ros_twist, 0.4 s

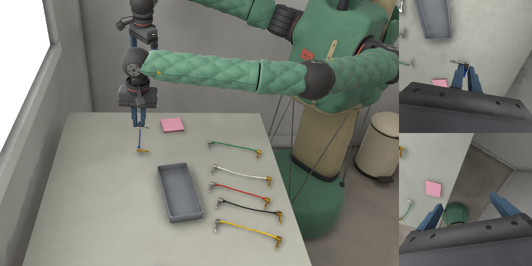R 759 -369 222, 0 0 -100, 0 -100 0, 110. L 973 -107 170, 0 0 -100, 73 -69 0, 12. Camera 1549 728 930, -56 -55 -62, -73 68 6

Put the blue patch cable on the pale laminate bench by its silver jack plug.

right_twist: {linear: {x: 0.000, y: 0.000, z: 0.000}, angular: {x: 0.00, y: 0.00, z: 0.00}}
right_gripper: {position: 0.110}
left_twist: {linear: {x: 0.070, y: 0.071, z: -0.138}, angular: {x: 0.01, y: 0.01, z: -0.01}}
left_gripper: {position: 0.000}
